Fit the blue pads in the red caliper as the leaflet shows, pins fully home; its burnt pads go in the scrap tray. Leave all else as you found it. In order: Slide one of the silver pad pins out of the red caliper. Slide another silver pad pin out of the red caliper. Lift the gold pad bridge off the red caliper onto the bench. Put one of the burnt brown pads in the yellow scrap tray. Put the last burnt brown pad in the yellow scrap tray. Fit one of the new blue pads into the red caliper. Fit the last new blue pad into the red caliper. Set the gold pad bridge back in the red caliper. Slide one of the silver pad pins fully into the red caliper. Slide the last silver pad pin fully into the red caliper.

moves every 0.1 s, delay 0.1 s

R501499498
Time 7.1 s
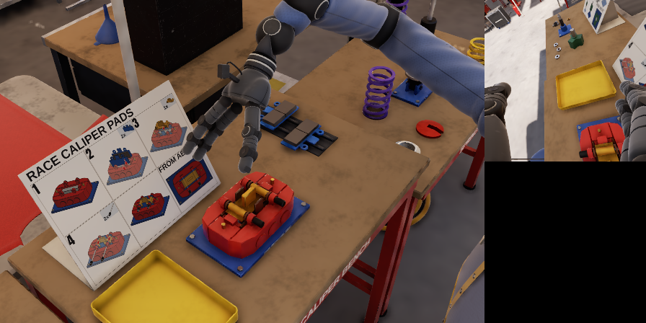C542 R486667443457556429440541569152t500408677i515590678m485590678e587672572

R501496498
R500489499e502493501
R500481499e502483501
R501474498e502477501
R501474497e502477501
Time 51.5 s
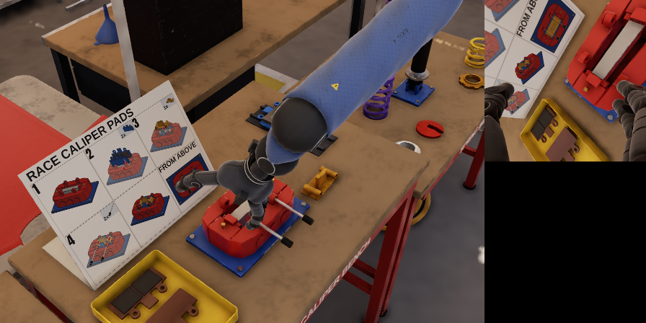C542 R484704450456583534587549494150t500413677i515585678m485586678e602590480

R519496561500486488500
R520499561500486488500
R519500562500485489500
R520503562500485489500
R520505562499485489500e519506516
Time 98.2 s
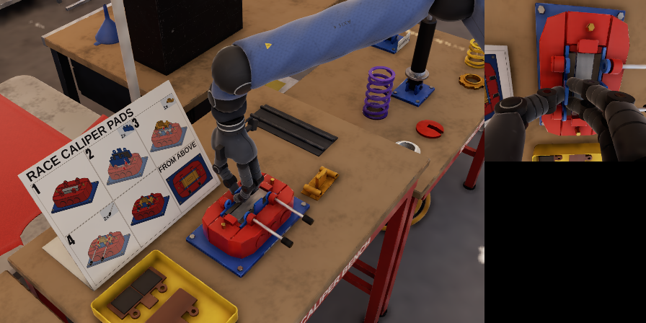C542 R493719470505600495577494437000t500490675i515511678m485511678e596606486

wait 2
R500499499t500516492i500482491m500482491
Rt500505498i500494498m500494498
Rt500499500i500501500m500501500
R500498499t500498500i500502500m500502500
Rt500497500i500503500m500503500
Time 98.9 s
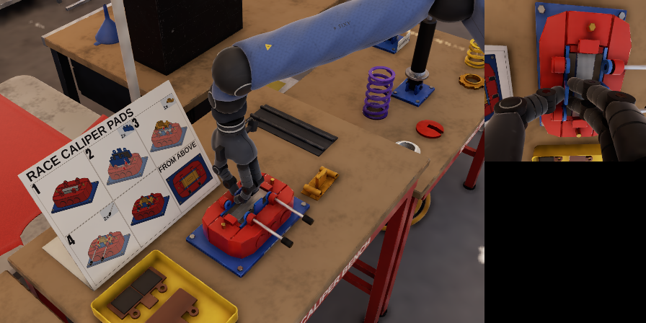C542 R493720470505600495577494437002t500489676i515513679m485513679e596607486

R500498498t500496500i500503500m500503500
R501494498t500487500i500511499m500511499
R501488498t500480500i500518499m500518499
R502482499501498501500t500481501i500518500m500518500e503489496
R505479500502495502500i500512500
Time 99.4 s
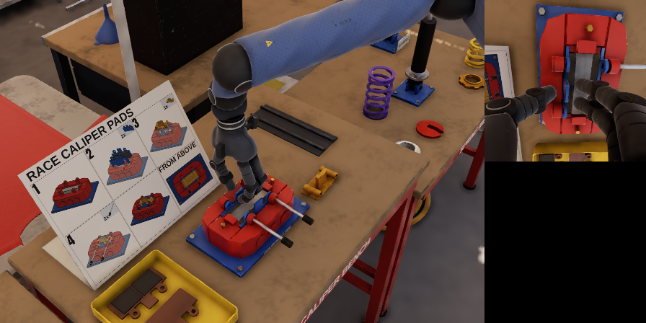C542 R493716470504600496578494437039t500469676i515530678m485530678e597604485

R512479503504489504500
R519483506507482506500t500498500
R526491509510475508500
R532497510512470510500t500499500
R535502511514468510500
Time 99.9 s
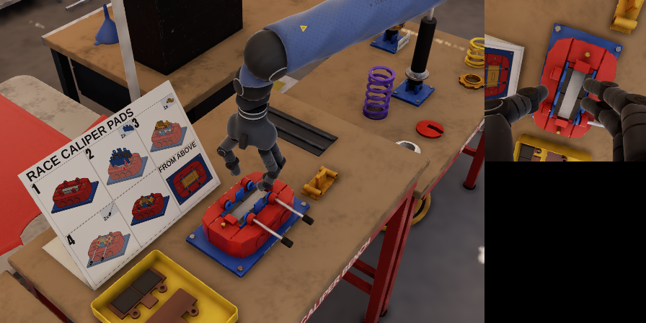C542 R503710475491599509594512469049t500463677i515535678m485535678e613592492

R535504511516468509500e545481517
R534506510518468508500e541483513
R534506510519468507500e540487513
R536508511521469505500e539501520
R536509512523470504500e537513526
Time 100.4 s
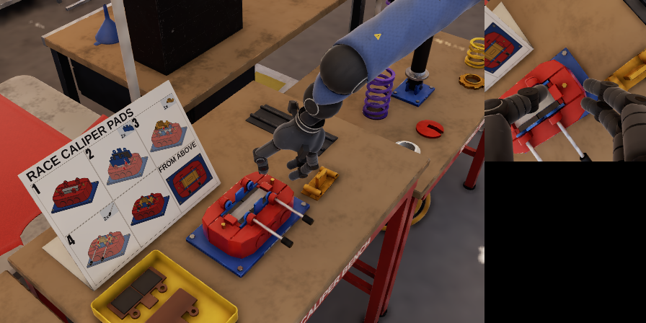C542 R518713482468591527593525527050t500463677i515535678m485535678e631584498

R535511512524471503500e534516525
R534512512525472502500e534525528
R534513511527473501500e534538533
R535514512528475500500e535547535
R531513511527479500500e534552534
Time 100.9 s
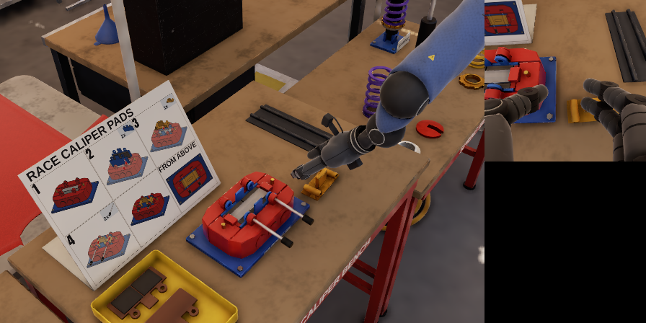C542 R536719490446573542564504576050t500463677i515535678m485535678e650594512

R526511509523483500500e534549529
R518508506517488500500e529536520
R512505504512492500500
hold
R502500499502499500500
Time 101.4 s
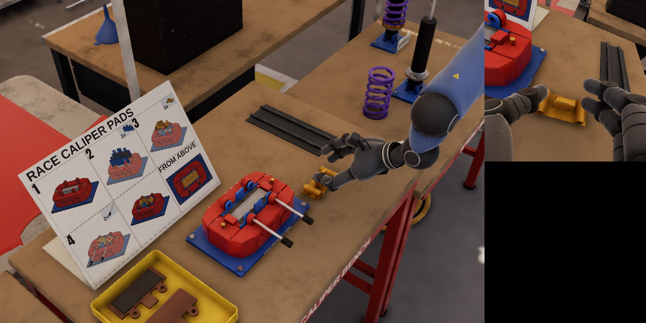C542 R546723495434558549544477587050t500463677i515535678m485535678e664612524

R500499499
hold
R500499499
R499503500500499500500
R498508503
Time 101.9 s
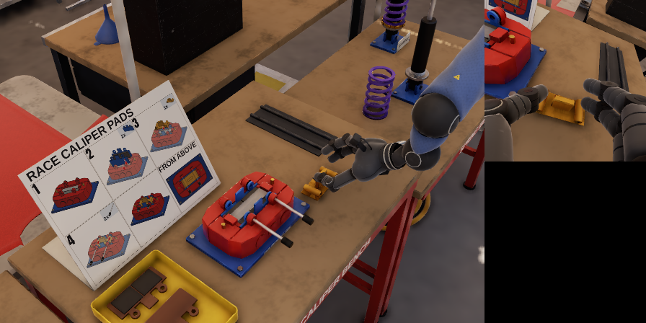C542 R546724495434558548544477587050t500463677i515535678m485535678e665614525

R497513505500499500500e516530512
R497517504500499500500e520542515
R498515503e517536512
R499509501
R499502498
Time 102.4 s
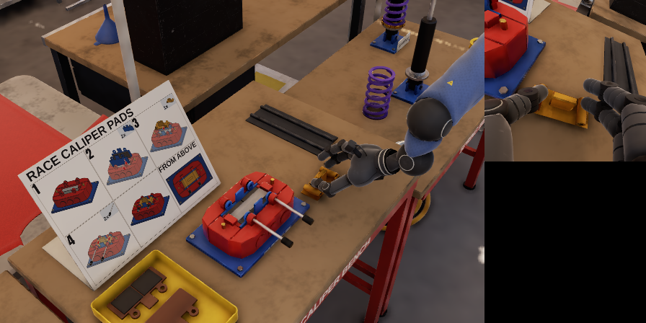C542 R545731498434558548543477587050t500463677i515535678m485535678e669626530

hold
hold
hold
R500500498t500504500i500496500m500495500
R500500498500499500500t500512500i500488500m500488500
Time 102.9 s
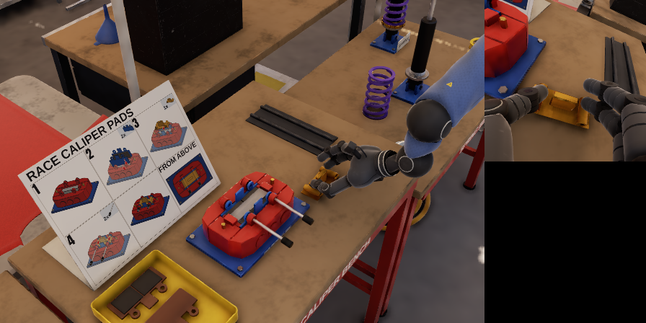C542 R545732498434558548543477587050t500463677i515535678m485535678e670627530

Rt500512500i500488500m500488500
R500499499t500512500i500488500
Rt500504498i500499499m500496498
R500500499t500514494i500494497m500487495
Rt500523489i500488494m500478492
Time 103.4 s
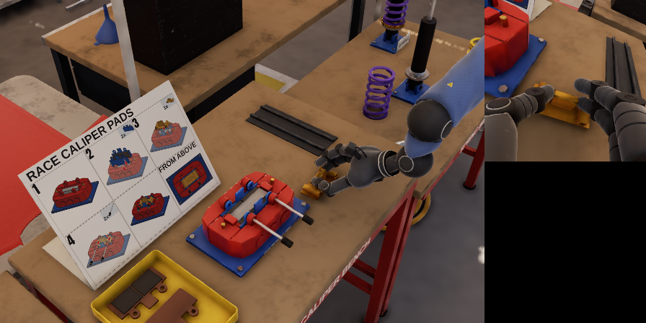C542 R545732498433558547542477588031t500473677i515522677m485529679e671628530

Rt500525489i500486494m500476492
R500495498t500525490i500488496m500473491
R499489498t500523491m500471491
R495481496m500469489
R491473492500501500500m500467488
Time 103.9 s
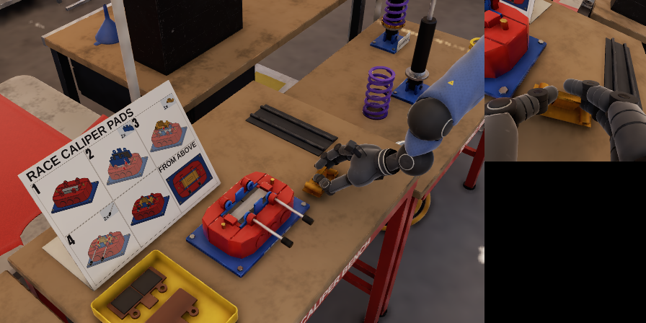C542 R545730498433558547542477588018t500479675i515506671m485532679e671627530

R483465486e471467486
R474461481501502499500
R466461476501503499500
R461464472501503498500
R457469470502503498500e436466465
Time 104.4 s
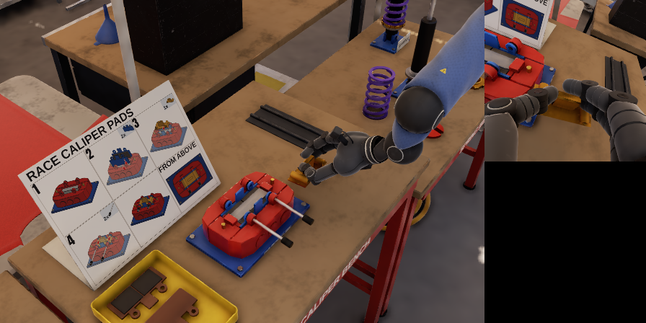C542 R531711488435558549544476587018t500479675i515506671m485532679e648607518

R455474468502503499500e436471462
R453481466502503499500e436480461
R452488466501504499500t500520492e438489462
R455496468501503499500e443497464
R460501471501503499500e450501467
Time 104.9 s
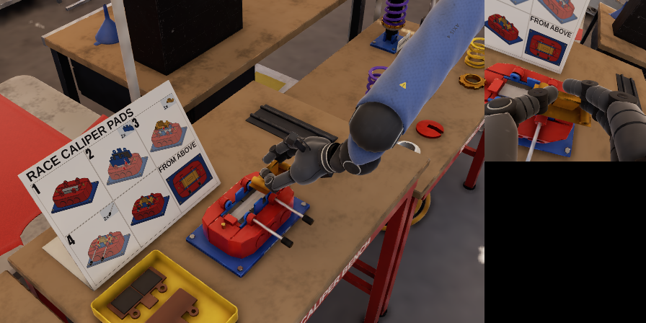C542 R509703472439559553548474584018t500478675i515506671m485532679e622597501

R471503478e463495469
R481503485501501500500e475487471
R492500492e489489483
hold
hold
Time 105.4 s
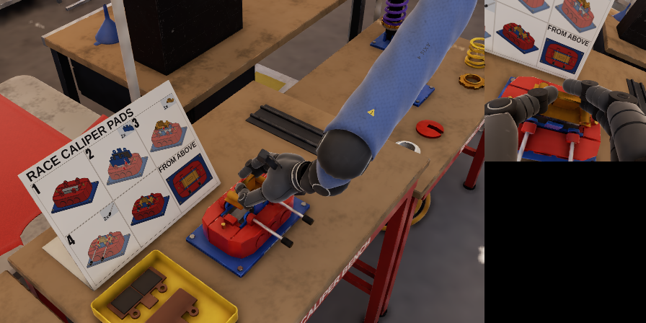C542 R498705464441558556550472582018t500478675i515506671m485532679e605592484

hold
hold
hold
hold
R500499498
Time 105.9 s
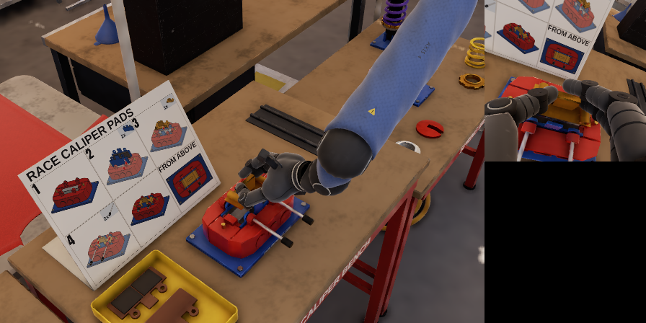C542 R498705464441558555550473582018t500478675i515506671m485532679e605592485

Rt500519493m500466487
hold
hold
R500499497500501499500
R500501495499502499500e494495491
R500502495499502499500e493491487
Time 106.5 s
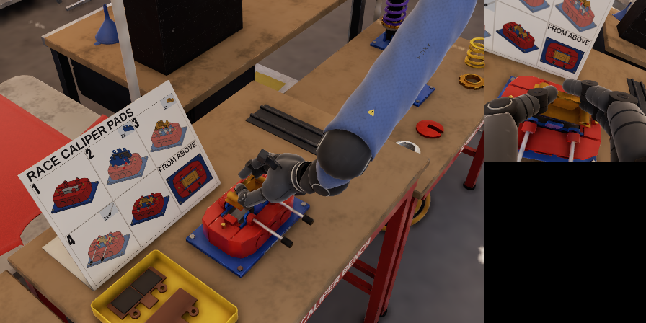C542 R498706464441559556550473582018t500478675i515506671m485532679e604592484

R500503497e495492489
R501504498e497496494
R501504499e498501498
R501504499
R500505499
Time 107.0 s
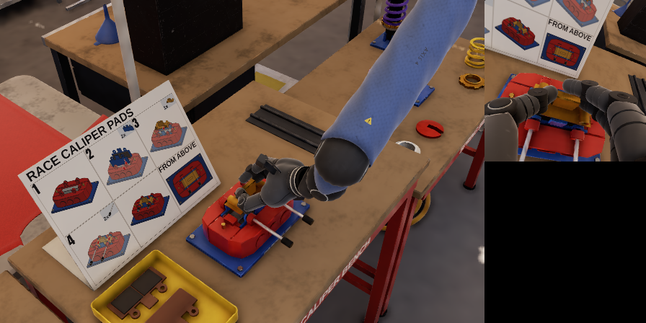C542 R498708463443560556551473581018t500478675i515506671m485532679e602588479

R500505498
R500504498
R500504498
R500504498
R500504499
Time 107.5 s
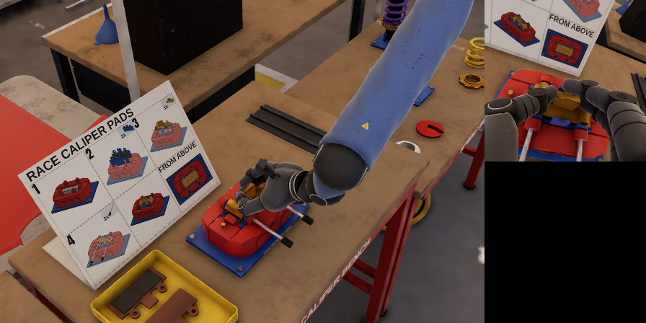C542 R498712463443560556551473582018t500478675i515506671m485532679e600590479

R501504499
R501504498
R500504498
R500502498
hold
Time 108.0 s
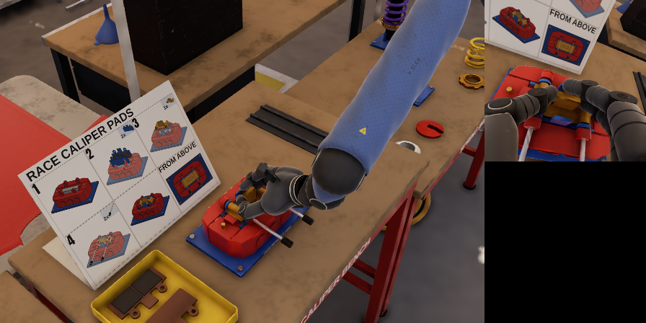C542 R498715463443560556551473582018t500478675i515506671m485532679e599592479

R500500498
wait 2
Rt500510497m500482495
R500499498t500499500m500499500
R500498498t500498500i500502500m500501500
Rt500497500i500503500m500502500
R501493497t500497500i500505501m500503500
R504488494t500492500i500515503m500506499
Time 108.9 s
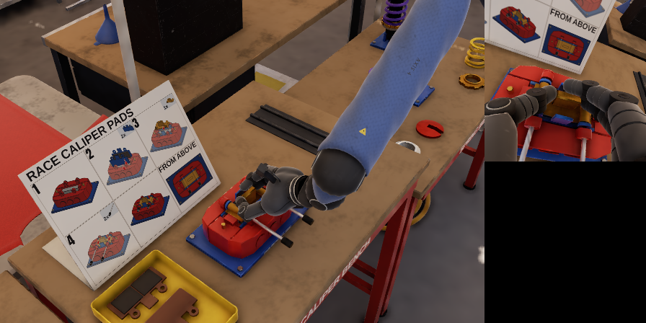C542 R498714463443560556551473582024t500475676i515508671m485535680e599592479

R511487485501499501500t500489501i500521505m500507499
R518490475503497501500i500520505m500503499
R526498462505495501500i500514503m500497499e485488474
R531506453506494501500t500498500i500508502m500495499e474491462
R534511450507494501500i500505501e465495452
